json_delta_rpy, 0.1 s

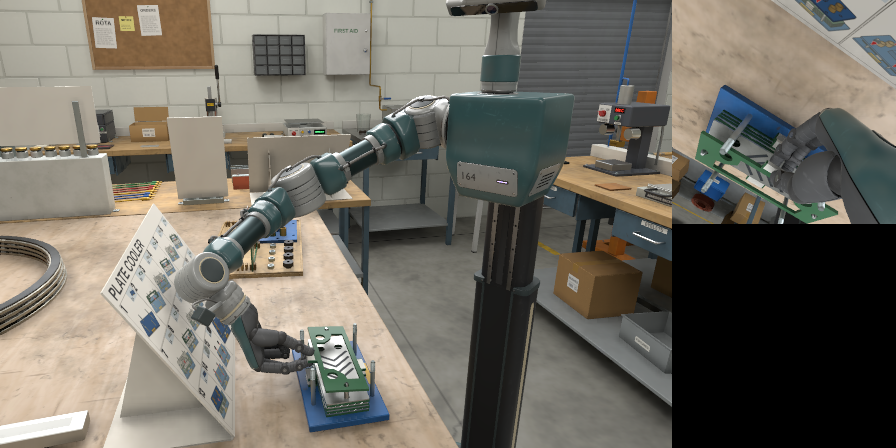R 545 -61 65, -72 67 -20, 20 -7 -98, 0, tips 15 40 125, 23 55 125, 6 53 125, -10 43 56, -22 42 51. Base. Camera 1009 478 545, -67 -67 -32, -71 71 0

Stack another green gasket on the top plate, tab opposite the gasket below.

{"arm": {"position": {"x": 0.0, "y": 0.1, "z": -0.6}, "rotation": {"roll": -0.3, "pitch": -0.7, "yaw": 0.0}}}
